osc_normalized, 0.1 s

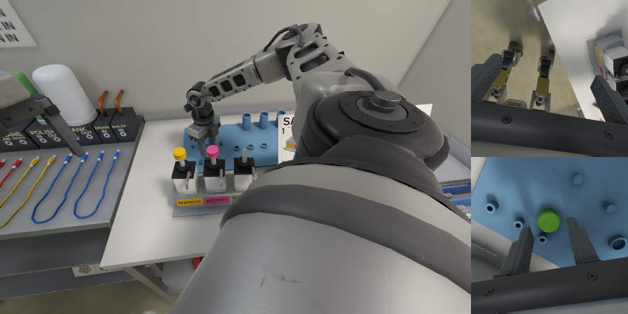R 419 -468 53, 0 0 -100, -6 -100 0, 42. L 396 -78 335, 0 0 -100, 0 -100 0, 110. Base. Head -61 46. Camera 80 -70 536, 34 -61 -72, -87 -49 0

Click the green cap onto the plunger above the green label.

[-0.001, 0.003, -0.030, 0.000, 0.000, 0.000, 0.24, 0.000, 0.000, 0.000, 0.000, 0.000, 0.000, -1.00, 0.000, 0.000, 0.000, 0.000, 0.000]
